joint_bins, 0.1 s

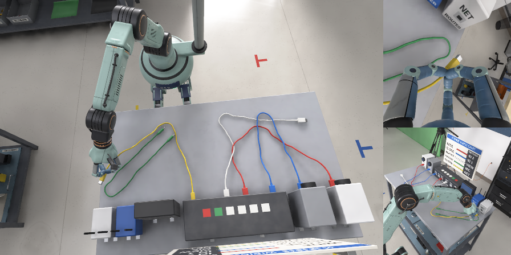R joints 18 13 82 -5 39 74, 628 -212 74, 48 -27 -84, -3 -96 29, 1, tips 0 -10 134, 4 2 130, -8 7 133. Torso joints 20. Base. Camera 846 165 948, -39 -3 -92, 8 99 -7

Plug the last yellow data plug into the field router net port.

129 135 121 144 127 100 0 128 129 127 127 127 127 130 128 127 128 128 128 128
